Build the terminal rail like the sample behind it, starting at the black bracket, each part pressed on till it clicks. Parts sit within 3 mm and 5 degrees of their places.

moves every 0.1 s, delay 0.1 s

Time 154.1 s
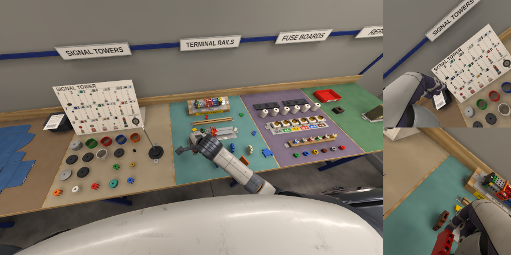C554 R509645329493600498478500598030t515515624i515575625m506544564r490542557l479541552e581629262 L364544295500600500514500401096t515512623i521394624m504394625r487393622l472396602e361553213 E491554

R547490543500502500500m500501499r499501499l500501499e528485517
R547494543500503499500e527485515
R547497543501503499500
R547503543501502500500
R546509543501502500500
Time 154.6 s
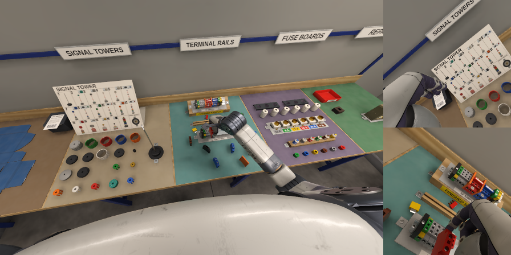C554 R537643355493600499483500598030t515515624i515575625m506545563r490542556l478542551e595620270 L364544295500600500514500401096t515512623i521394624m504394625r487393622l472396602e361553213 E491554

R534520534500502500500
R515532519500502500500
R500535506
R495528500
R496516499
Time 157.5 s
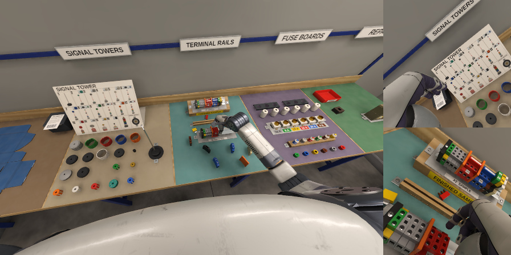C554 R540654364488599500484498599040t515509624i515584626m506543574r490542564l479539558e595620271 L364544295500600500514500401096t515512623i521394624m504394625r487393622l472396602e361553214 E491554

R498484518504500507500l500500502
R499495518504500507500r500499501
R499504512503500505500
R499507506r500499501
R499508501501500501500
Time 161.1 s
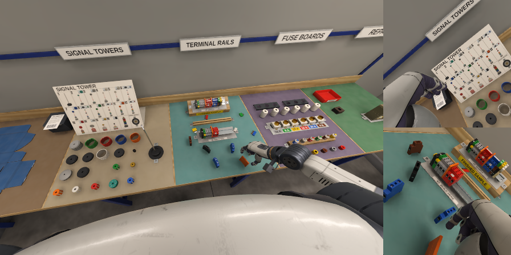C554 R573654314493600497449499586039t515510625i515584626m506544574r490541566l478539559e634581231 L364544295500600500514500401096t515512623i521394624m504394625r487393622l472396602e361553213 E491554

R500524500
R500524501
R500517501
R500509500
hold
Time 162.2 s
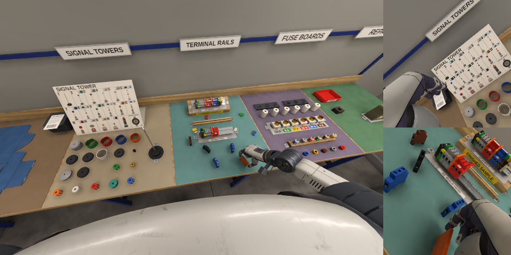C554 R573663314493600497449499586033t515513625i515578626m506544574r490541566l478539559e631586231 L364544295500600500514500401096t515512623i521394624m504394625r487393622l472396602e361553213 E491554

Rt500503500i500495500
Rt500504500i500495500
Rt500502499i500497499
Rt500507499i500493499m500500498r500500499l501500499
Rt501511498i501489498m500500497r500500497l501500497
Rt501512499m500500497
Rt501513499i502488498m500500497r500500497l501501497
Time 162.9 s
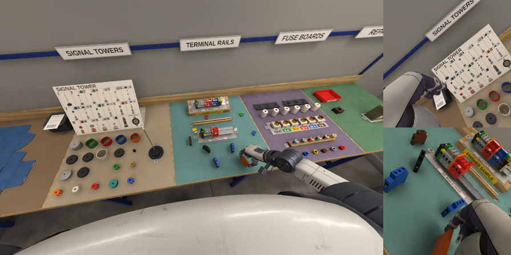C554 R573663314493600497449499586030t515515624i515575625m506544572r490540563l479539557e631586231 L364544295500600500514500401096t515512623i521394624m504394625r487393622l472396602e361553213 E491554

Rm500500497r500500497l501501497
R500499500m500500497
R500491500m500500497r500501497l500500498
R499482502
R494473511500503500500m500500497r500501497l500500498
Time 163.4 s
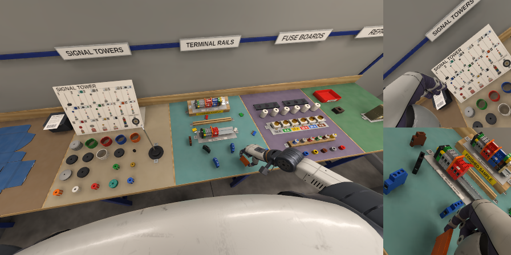C554 R573659314493600497449499586030t515515625i516575625m506544567r490541559l479540554e632584231 L364544295500600500514500401096t515512623i521394624m504394625r487393622l472396602e361553213 E491554

R488467522500506500500
R482470533499508500500m500500497r500501498l500501498
R478476542499509500500
R476483546500510500500e477540541
R475488547500510500500m500501499r500501499l500501499
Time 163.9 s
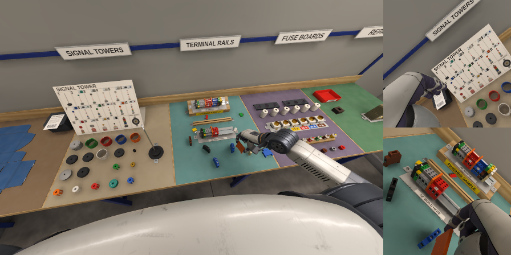C554 R563646332493600497463500593030t515515625i516575625m507544563r490542557l478541551e627597246 L364544295500600500514500401096t515512623i521394624m504394625r487393622l472396602e361553213 E491554

R474491547501509500500
R473493547501509500500
R472497548501510500500
R473503545500510500500
R477517533500508500500
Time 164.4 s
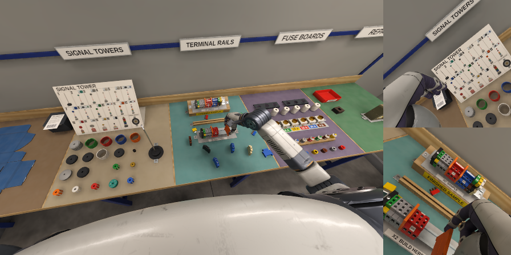C554 R549644357492600498480501598030t515515625i516575625m506545563r490543556l478542550e607613270 L364544295500600500514500401096t515512623i521394624m504394625r487393622l472396602e361553213 E491554

R483529517501506500500
R490529505
R495522500
R499511499
R499504500
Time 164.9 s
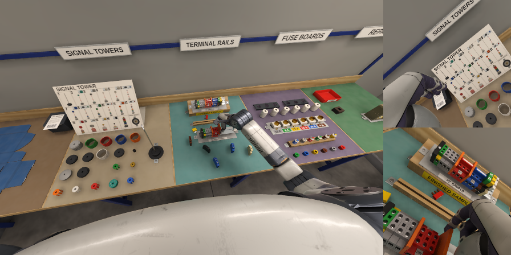C554 R544655362492600499485500599030t515515625i516575625m506545563r490543556l478542550e598618271 L364544295500600500514500401096t515512623i521394624m504394625r487393622l472396602e361553214 E491554

hold
R500500500
hold
hold
hold
R501500500
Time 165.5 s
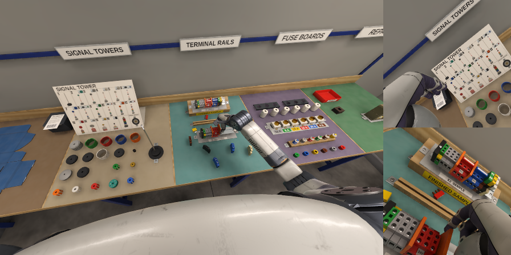C554 R544655362492600499485500599030t515515625i516575625m506545563r490543556l478542550e598618271 L364544295500600500514500401096t515512623i521394624m504394625r487393622l472396602e361553214 E491554

hold
hold
hold
R498505500
R496511500499501499500
R496509500
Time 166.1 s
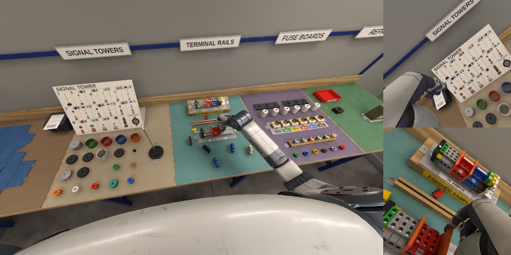C554 R543657362493600499485500599030t515515625i516575625m506545563r490543556l478542550e597619271 L364544295500600500514500401096t515512623i521394624m504394625r487393622l472396602e361553214 E491554

hold
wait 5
R499500500
hold
hold
Rt502509499i500491499
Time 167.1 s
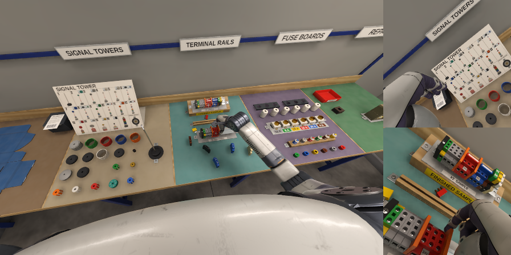C554 R543658362493600498486501599030t515515625i516575625m506545563r490543556l478542550e597619271 L364544295500600500514500401096t515512623i521394624m504394625r487393622l472396602e361553213 E491554

Rt501503500i500497500
Rt500499500i500501500
Rt500497500i501503500
Rt500495500i500505500
Rt501494500i500507500m500499505r500498504l500499503
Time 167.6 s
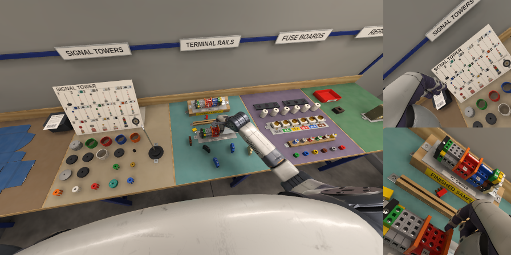C554 R542658362493600498486501599037t514511625i516580626m506545563r490543556l478542551e597619271 L364544295500600500514500401096t515512623i521394624m504394625r487393622l472396602e361553214 E491554

Rt500497500m500499506r500499504
Rt500499500m500500506r500498507l501498506
R500498500m500500506l501499503
R500488500m500500505r500500504
R500476502501500501500r500500502l500500502
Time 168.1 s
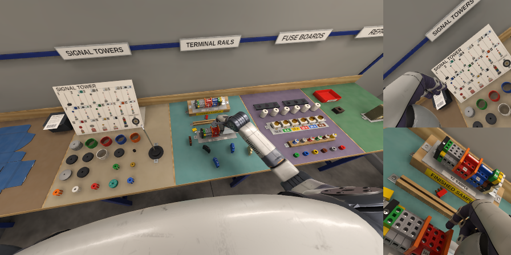C554 R542655362493600499486500599040t515509625i516584626m506544573r490541564l479540556e597619271 L364544295500600500514500401096t515512623i521394624m504394625r487393622l472396602e361553213 E491554

R500465512503500505500m500500502r500500502
R499462520504499509500
R499485520504499509500r500500501l500500502
R499514515503499507500
R499523508502499504500
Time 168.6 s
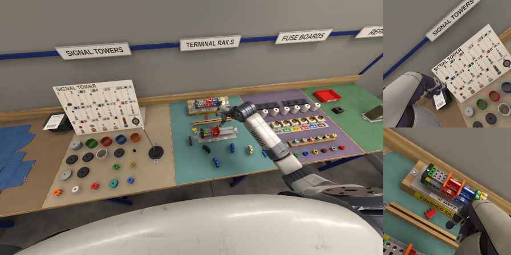C554 R541649371480598504485493599040t515509625i516584626m506544574r490540566l478539559e597618275 L364544295500600500514500401096t515512623i521394624m504394625r487393622l472396602e361553213 E491554

R500516502
R500511500
R500510500
R500511500
R500515499t500501500
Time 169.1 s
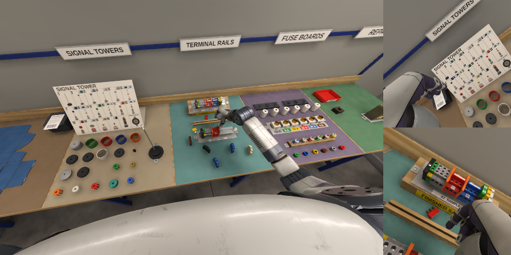C554 R542652372480598505485492598041t515508624i516584626m506544574r490540566l478539559e596619275 L364544295500600500514500401096t515512623i521394624m504394625r487393622l472396602e361553214 E491554

R500517499500500500500
R499520499t500502500
hold
hold
Rt501503501
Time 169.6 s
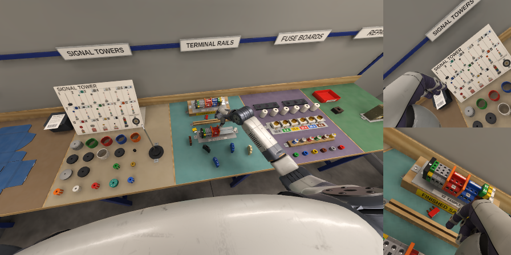C554 R542652372480598504484492598041t515508624i516584626m506544574r490540566l478539559e596618276 L364544296500600500514500401096t515512623i521394624m504394625r487393622l472396602e361553215 E491554

hold
R500518499t501504501
R500510499
R500501498
R502494494502502500500t500503501
R507488486501503499500
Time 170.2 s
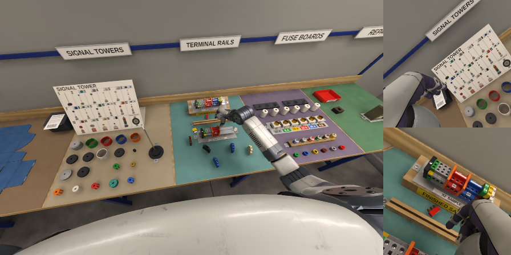C554 R542651370481598504485493599038t515512625i516584626m506544574r490540566l478539559e597618273 L364544295500600500514500401096t515512623i521394624m504394625r487393622l472396602e361553213 E491554

R516487471500505497500t500499500
R523492457499506495500t500498500
R527499450498507495500
R529504449497507495500
R527509453496506496500t500499500
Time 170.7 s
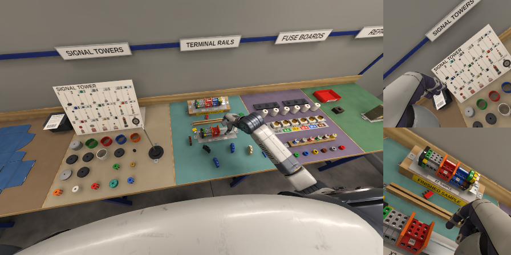C554 R552648351487599504495496600039t515511625i516584626m506544574r490541566l478539559e608616255 L364544295500600500514500401096t515512623i521394624m504394625r487393622l472396602e361553214 E491554

R523514459496505496500
R516518472497504497500
R508518485499503498500
R503513494
hold
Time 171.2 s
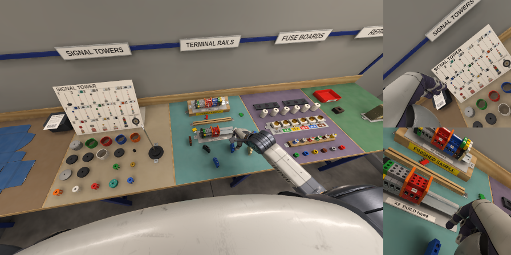C554 R561656335493600501502500600039t515510625i516584626m506544574r490541566l478539559e611614242 L364544295500600500514500401096t515512623i521394624m504394625r487393622l472396602e361553214 E491554

hold
hold
R500512501
R500524501
R500524500
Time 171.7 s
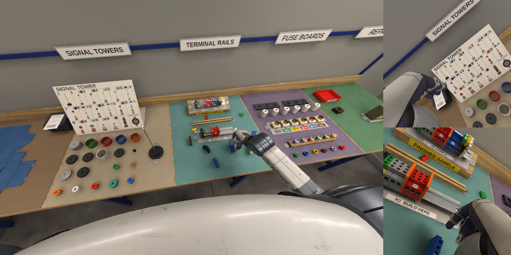C554 R561660335493600500502500600039t515510625i516584626m506544574r490541566l478539559e610615241 L364544295500600500514500401096t515512623i521394624m504394625r487393622l472396602e361553214 E491554

R500517499
R500509500
hold
hold
hold
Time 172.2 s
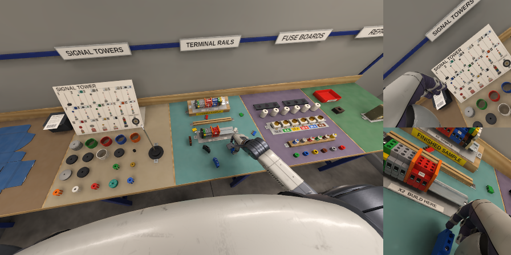C554 R561666335493600500502500600038t515510625i516583626m506544574r490541566l478539559e609616240 L364544295500600500514500401096t515512623i521394624m504394625r487393622l472396602e361553213 E491554

Rt500503500i500496500
hold
Rt500503500i500495500
Rt500503500i500495500
Rt500503500i500495500
Rt500504500i500495500
Rt500500499i500499500
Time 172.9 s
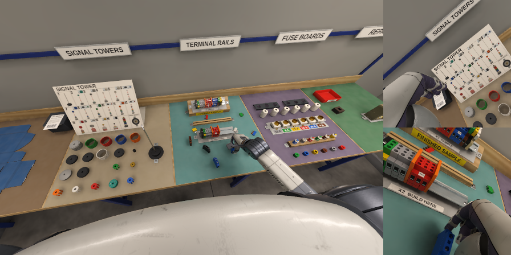C554 R561666335493600500502500600031t515514625i515577626m506544574r490541566l478539559e609616240 L364544295500600500514500401096t515512623i521394624m504394625r487393622l472396602e361553213 E491554

Rt500504499i500495499m500500499
Rt501509499i501491499m500500497r500500497l501500498
Rt501512499i501489498
Rm500500497r500500497l501501497
Rt501513499i501488498m500500497r500500497
